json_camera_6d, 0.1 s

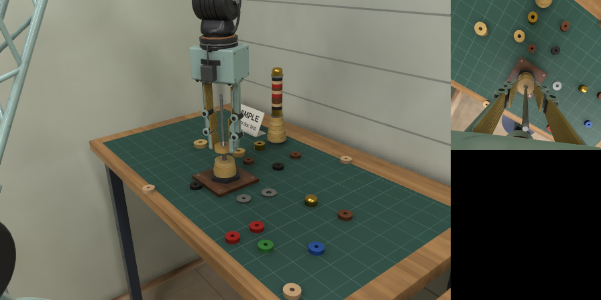R -5 -25 1066, 4 91 42, 86 18 -48, 46. Camera 1343, -4 -91 -42
{"arm": {"position": [-0.005, -0.025, 1.066], "rotation": [0.506, -0.378, 0.775, 0.861, 0.179, -0.476], "gripper": 0.046}}

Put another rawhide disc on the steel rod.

{"arm": {"position": [-0.004, -0.006, 1.075], "rotation": [0.506, -0.383, 0.773, 0.861, 0.179, -0.476], "gripper": 0.034}}
